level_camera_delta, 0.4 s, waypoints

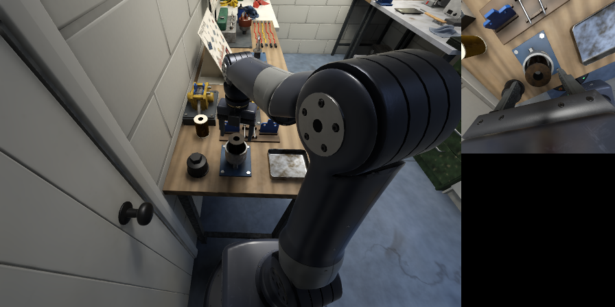R 19 447 437, -1 100 0, 97 1 -25, 81. Base. Camera 597, 0 78 62, 100 0 0

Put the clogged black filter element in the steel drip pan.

R502543501500501499500 B500500500
